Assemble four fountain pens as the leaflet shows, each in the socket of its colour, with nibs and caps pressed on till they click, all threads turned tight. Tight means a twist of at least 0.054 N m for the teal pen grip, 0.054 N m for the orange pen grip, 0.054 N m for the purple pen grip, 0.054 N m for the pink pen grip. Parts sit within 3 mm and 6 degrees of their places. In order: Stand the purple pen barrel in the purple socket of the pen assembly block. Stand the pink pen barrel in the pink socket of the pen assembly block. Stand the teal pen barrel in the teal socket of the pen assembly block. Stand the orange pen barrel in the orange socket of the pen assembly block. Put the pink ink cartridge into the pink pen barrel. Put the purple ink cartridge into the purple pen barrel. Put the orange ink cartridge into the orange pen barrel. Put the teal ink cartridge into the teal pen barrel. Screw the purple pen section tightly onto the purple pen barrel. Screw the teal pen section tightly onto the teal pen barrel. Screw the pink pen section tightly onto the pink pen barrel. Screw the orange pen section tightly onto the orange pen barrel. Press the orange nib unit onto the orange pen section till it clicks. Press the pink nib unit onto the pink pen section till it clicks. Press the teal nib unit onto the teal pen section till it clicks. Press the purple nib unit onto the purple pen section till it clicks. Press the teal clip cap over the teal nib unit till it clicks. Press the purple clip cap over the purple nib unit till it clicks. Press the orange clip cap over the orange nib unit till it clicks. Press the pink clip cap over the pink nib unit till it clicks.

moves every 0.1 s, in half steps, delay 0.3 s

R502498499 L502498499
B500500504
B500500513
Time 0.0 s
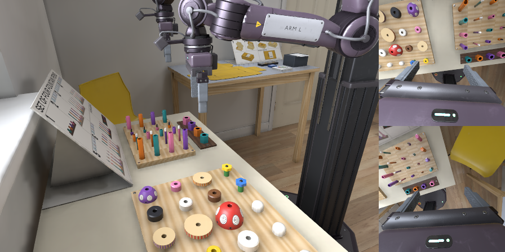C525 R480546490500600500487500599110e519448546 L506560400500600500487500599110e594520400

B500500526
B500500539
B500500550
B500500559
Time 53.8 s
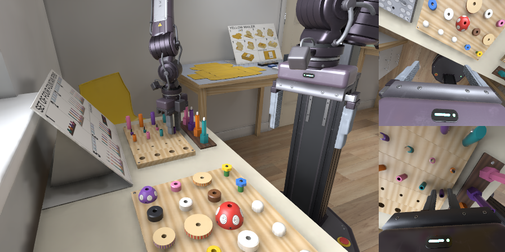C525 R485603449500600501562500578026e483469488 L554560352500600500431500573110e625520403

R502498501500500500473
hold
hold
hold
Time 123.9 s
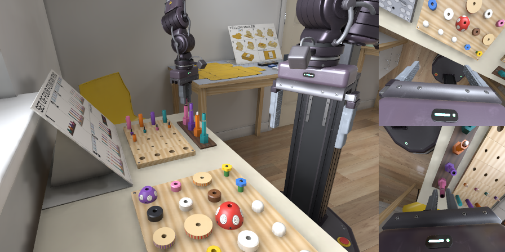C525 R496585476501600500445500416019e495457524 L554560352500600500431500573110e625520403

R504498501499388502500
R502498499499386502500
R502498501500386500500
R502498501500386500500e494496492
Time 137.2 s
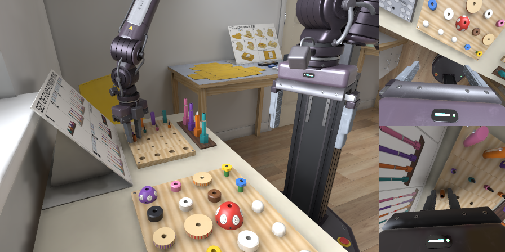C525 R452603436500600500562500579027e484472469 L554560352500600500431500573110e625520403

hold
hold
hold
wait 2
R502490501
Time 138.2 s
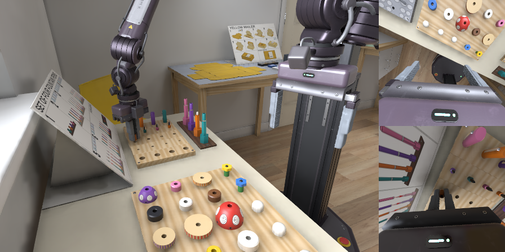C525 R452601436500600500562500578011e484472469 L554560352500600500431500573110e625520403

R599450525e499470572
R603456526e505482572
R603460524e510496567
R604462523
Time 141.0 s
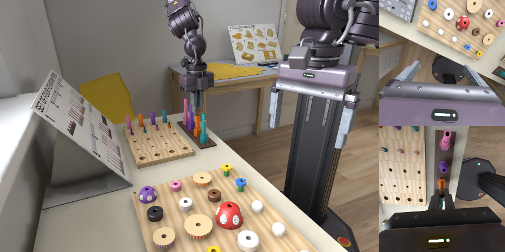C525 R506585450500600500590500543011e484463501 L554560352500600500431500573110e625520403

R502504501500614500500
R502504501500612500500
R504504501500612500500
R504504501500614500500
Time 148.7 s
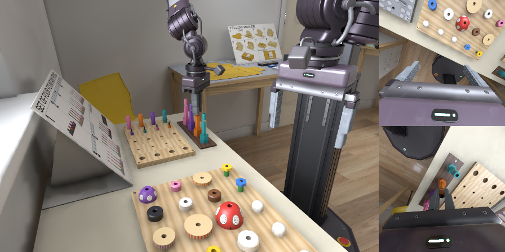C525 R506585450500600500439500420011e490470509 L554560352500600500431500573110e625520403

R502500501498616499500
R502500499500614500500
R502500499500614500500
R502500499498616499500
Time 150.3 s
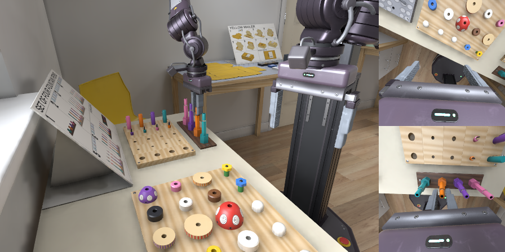C525 R506586450500600500444500583019e493474512 L554560352500600500431500573110e625520403

R504498501499384502500e491490489
R502498501500384500500
R502498499500386500500
R502500499500386500500
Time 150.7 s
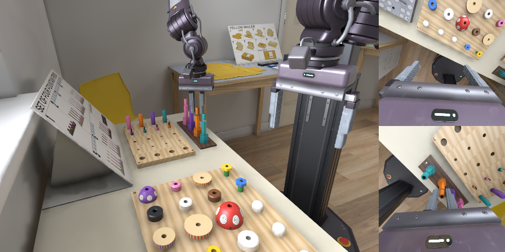C525 R506586450500600500401500511019e492473511 L554560352500600500431500573110e625520403

R504500501500384500500
R502498501499384502500e489488487
R502498501499386502500
R502498499500386500500
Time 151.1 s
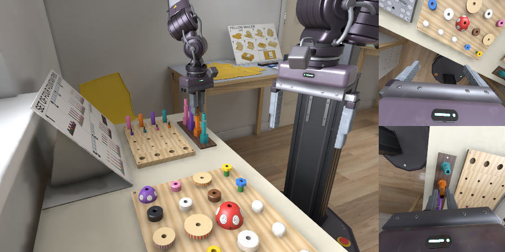C525 R506586450501600500428500430019e490471509 L554560352500600500431500573110e625520403

R502498501500384500500
R502498501500384500500
R502498501500386500500
R502498501500386500500e490490483
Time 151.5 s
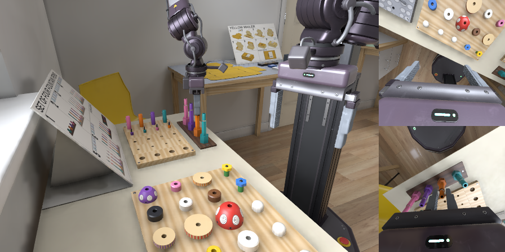C525 R506586450500600500509500400019e488469507 L554560352500600500431500573110e625520403

R504498501500386500500
R502498499499386502500
R502500501499386502500
R502500501500384500500
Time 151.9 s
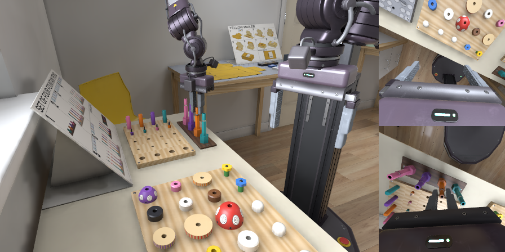C525 R506586450501600500583500444019e487467505 L554560352500600500431500573110e625520403

R502498499500392500481e489486480
R502498501500434500500
R502498501500478500500
hold
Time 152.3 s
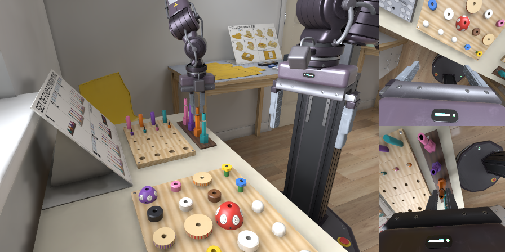C525 R506586450500600500596500529019e485465502 L554560352500600500431500573110e625520403

hold
hold
hold
hold
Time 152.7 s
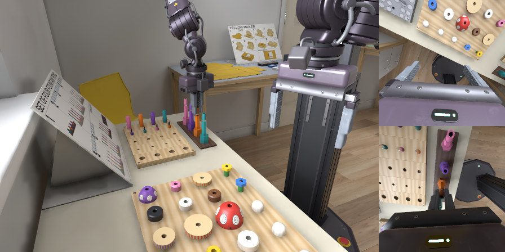C525 R506586450500600500583500556011e484464501 L554560352500600500431500573110e625520403

R502498499500550500500
R502498499500598500500
R504498501500614500500
R504498501500614500500
R502498501500614500500
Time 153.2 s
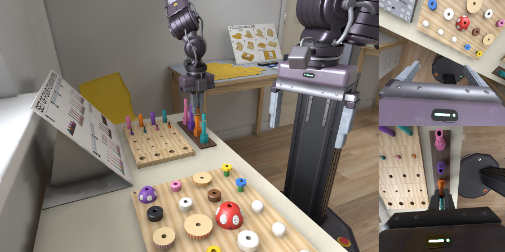C525 R506586450500600500595500532011e485464501 L554560352500600500431500573110e625520403

R502500501500614500500
R502500501500616500500e505508504
R502498501500616500500
R502498501500616500500
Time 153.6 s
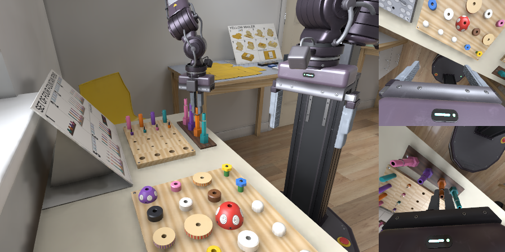C525 R506586450501600500585500447011e487467505 L554560352500600500431500573110e625520403

R504498501500616500500
R504500499502614501500
R502500499502614501500
R502498501500614500500e503504503
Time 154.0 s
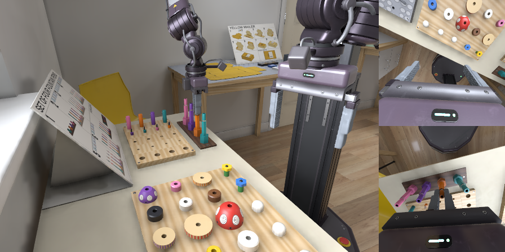C525 R506586450501600500512500401011e488469507 L554560352500600500431500573110e625520403

R502498501500614500500
R502498501500616500500
R504500501500616500500
R504500501500614500500
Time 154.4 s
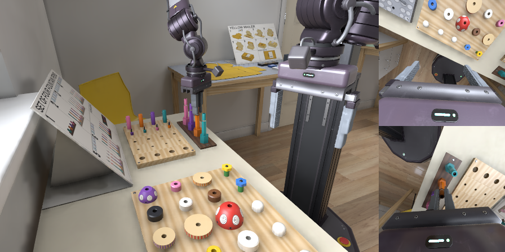C525 R506586450500600500431500427011e490471509 L554560352500600500431500573110e625520403

R502500501500614500500
R502498501500616500500e504506501
R504498501500616500500
R504498499500614500500
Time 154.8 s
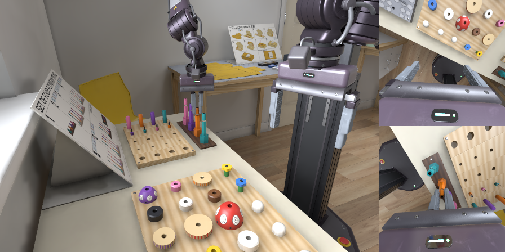C525 R506586450500600500400500508011e492473511 L554560352500600500431500573110e625520403

R502500501500606500510
R502500501500566500508
R504498499500522500500
R502498499
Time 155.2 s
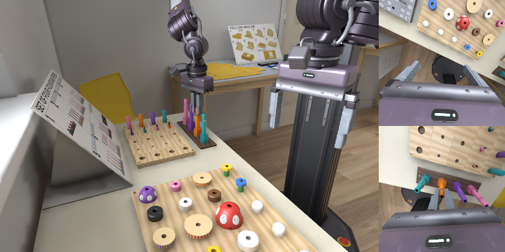C525 R506586450499600500442500581011e493474512 L554560352500600500431500573110e625520403

R502498499500492500500
R502498501500450500500
R502498501500406500500
R502498501500388500500e488488490
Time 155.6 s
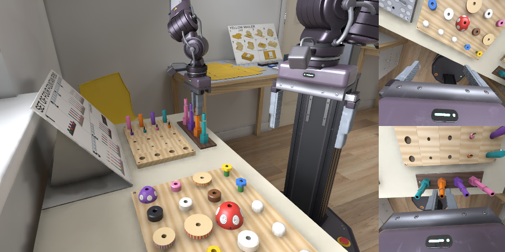C525 R506586450499600500458500591019e494475513 L554560352500600500431500573110e625520403

R502498499500386500500
R502498499500386500500
R504500501500386500500
R502498501500386500500
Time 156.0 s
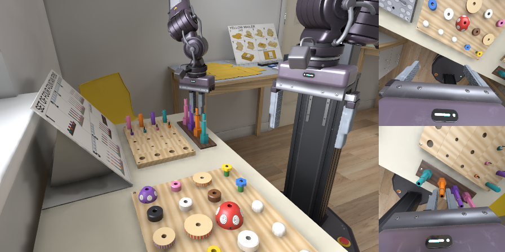C525 R506586450500600500410500543019e493474512 L554560352500600500431500573110e625520403

R502498501500384500500e489490487
R502498499500384500500
R502498499500386500500
R504500501500386500500
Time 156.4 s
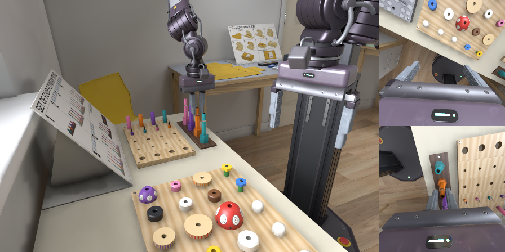C525 R506586450500600500410500457019e491472510 L554560352500600500431500573110e625520403

R502500501499384502500
R502498501499384502500e491490487
R502498501500386500500
R500498500500386500500
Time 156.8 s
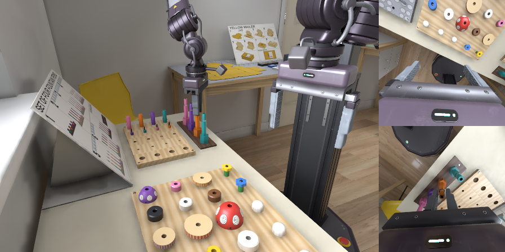C525 R506586450501600500476500403019e489470508 L554560352500600500431500573110e625520403

R502498501500386500500
R502498499500384500500
R504498501500384500500e490488485
R502498501500386500500
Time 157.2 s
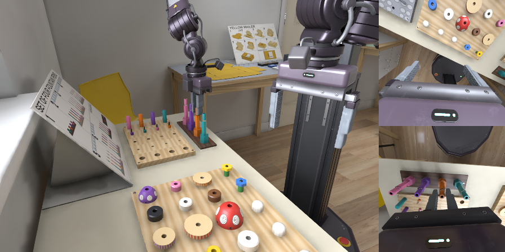C525 R506586450500600500560500420019e488468506 L554560352500600500431500573110e625520403

R502498499500386500500
R502500501500386500500
R502498501500394500481e492490483
R502498501500434500500
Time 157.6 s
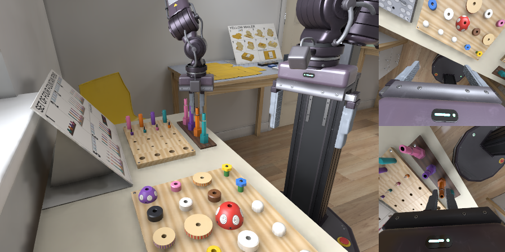C525 R506586450500600500600500496019e486466503 L554560352500600500431500573110e625520403

R502498499500478500500
R504498501500496500500
hold
R502500501
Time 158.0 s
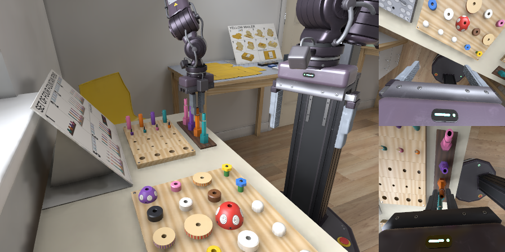C525 R506586450500600500583500555019e484464501 L554560352500600500431500573110e625520403

hold
hold
R504498501500550500500
R502500501500598500500
R502500501500612500500
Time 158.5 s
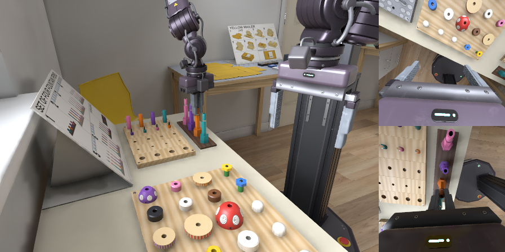C525 R506586450500600500583500556011e484464501 L554560352500600500431500573110e625520403

R504500501500614500500e504508507
R504500501500616500500
R504500501500616500500
R504498501500616500500
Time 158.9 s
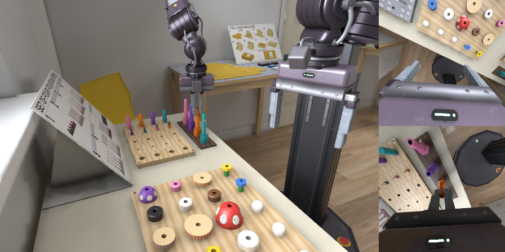C525 R506586450500600500599500489011e486466503 L554560352500600500431500573110e625520403

R504498501500614500500
R504500501500614500500
R502500501500614500500e505508504
R502498499501616498500
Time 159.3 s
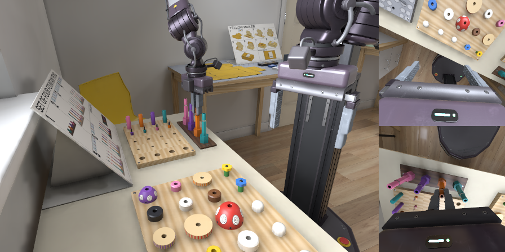C525 R506586450500600500554500416011e487468506 L554560352500600500431500573110e625520403

R502498499501616498500
R504500499500614500500
R504500499500614500500
R504498499500614500500e503506503
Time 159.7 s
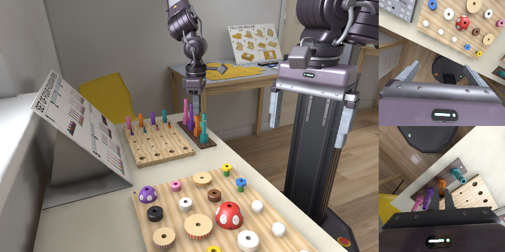C525 R506586450500600500468500405011e489470508 L554560352500600500431500573110e625520403

R502498499500616500500
R502500499500616500500
R502500501498614499500
R502498501498614499500
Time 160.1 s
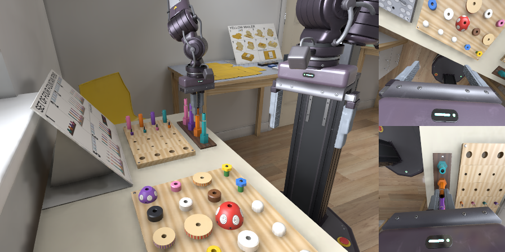C525 R506586450500600500407500464011e491472510 L554560352500600500431500573110e625520403

R502498499500616500500e504506501
R502498499500616500500
R502500499500608500500
R504500501500568500500
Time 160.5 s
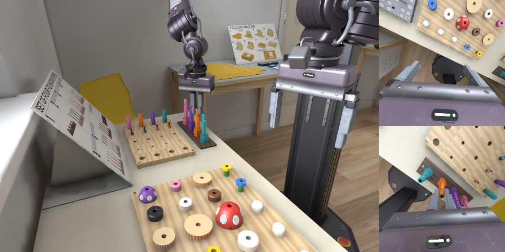C525 R506586450500600500413500549012e493474512 L554560352500600500431500573110e625520403

hold
hold
hold
R502498501500490500500
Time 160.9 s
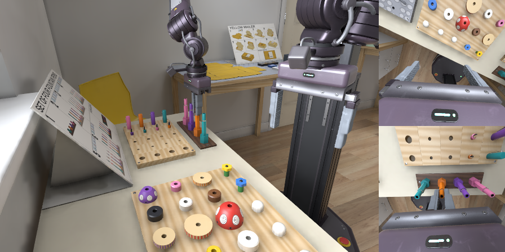C525 R506586450500600500458500591011e494475513 L554560352500600500431500573110e625520403

R502498501500478500516
R502500499500484500500
hold
R502498501
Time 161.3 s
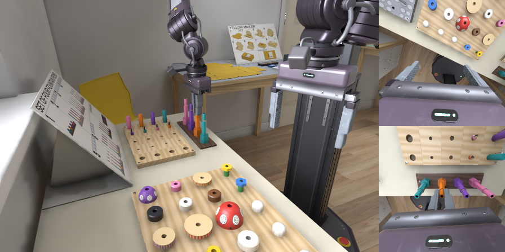C525 R506586450500600500453500588011e494475513 L554560352500600500431500573110e625520403

R502494501500498500500
R502474501500494500500
R498454501500488500500
R480450511500486500500
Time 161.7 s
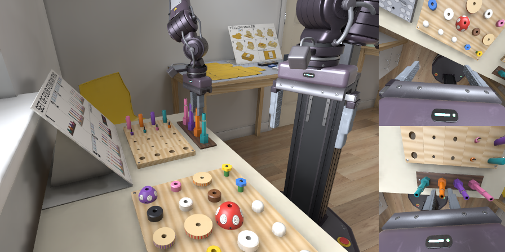C525 R506586450500600500449500586027e494475512 L554560352500600500431500573110e625520403

R459462522500488500500
R437492532499488502500
R423524537500486500500
R423544539500486500500
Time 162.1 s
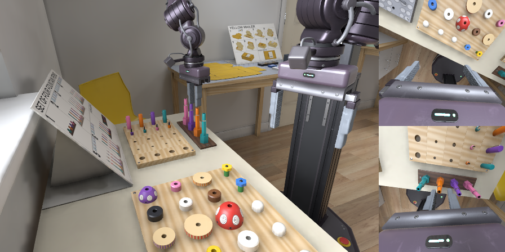C525 R503577452500600500442500581027e493470515 L554560352500600500431500573110e625520403

R430552535500486500500
R449554525502486501500
R471552515501488502486e494522478
R488562507499494502500
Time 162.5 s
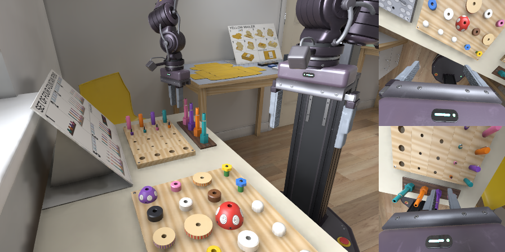C525 R486584460500600500434501575027e494466518 L553560352500600500431500573110e625520403

R498568501
R504544501
R502512501
hold
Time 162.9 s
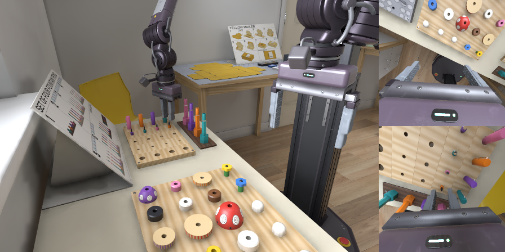C525 R480598463500600500429500570022e493472514 L554560352500600500431500573110e625520403

hold
hold
hold
R502498501500500500487
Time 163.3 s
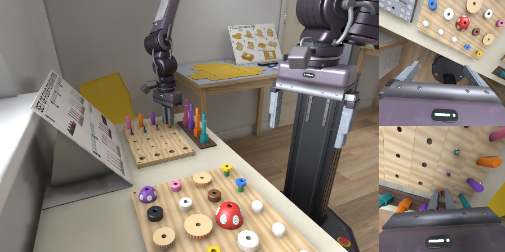C525 R480601463500600500429500570013e493476512 L554560352500600500431500573110e625520403

hold
hold
hold
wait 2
R502474499
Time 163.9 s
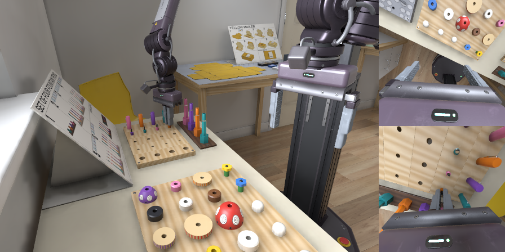C525 R480601463500600500429500570006e493475512 L554560352500600500431500573110e625520403

R502432499
R507402498
R519392493
R537400485
R557414474
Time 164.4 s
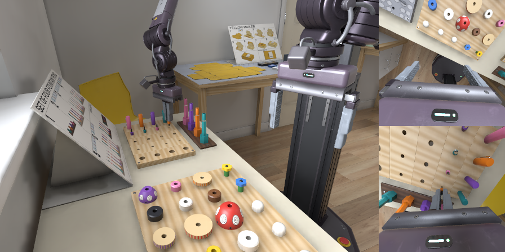C525 R480595463500600500429500570005e493471515 L553560352500600500431500573110e625520403

R577436463
R591460457
R588488460
R567516469e490532468
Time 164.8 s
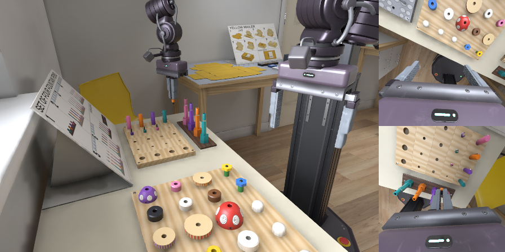C525 R487573460500600500429500570005e494461521 L554560352500600500431500573110e625520403

R541528480
R517526492
R506518502
hold
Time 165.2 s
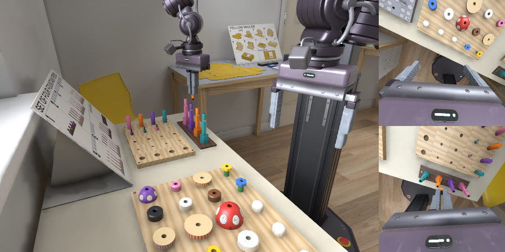C525 R504570451500600500429500570005e492466517 L554560352500600500431500573110e625520403

R504500501
hold
hold
R502510501
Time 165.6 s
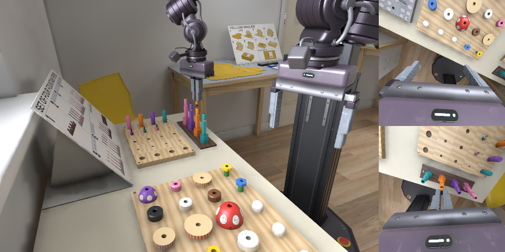C525 R506574450500600500429500570005e492469515 L553560352500600500431500573110e625520403

R502522501
R502530501
R502528499
R502522501
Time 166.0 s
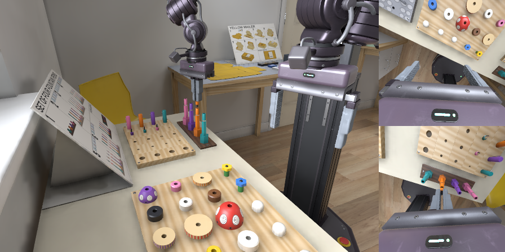C525 R506575450500600500429500570005e492469515 L554560352500600500431500573110e625520403

hold
hold
hold
R503510505
